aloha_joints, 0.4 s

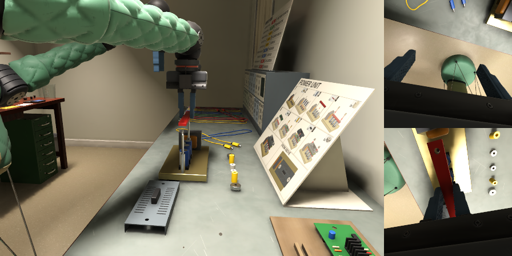R joints 109 24 -98 92 -73 89 -20, 798 16 969, 0 0 -100, 100 -6 0, 19. L joints 132 56 -111 110 116 -96 51, 671 310 1091, 0 1 -100, 0 -100 -1, 110. Torso joints 474. Camera 841 -711 1107, -4 97 -24, 100 4 1
[2.310, 0.975, -1.941, 1.923, 2.018, -1.681, 0.895, 1.00, 1.900, 0.419, -1.719, 1.600, -1.280, 1.550, -0.356, 0.17, 0.474]

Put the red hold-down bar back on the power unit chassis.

[2.310, 0.974, -1.940, 1.923, 2.019, -1.682, 0.895, 1.00, 1.887, 0.421, -1.737, 1.611, -1.293, 1.525, -0.352, 0.00, 0.473]
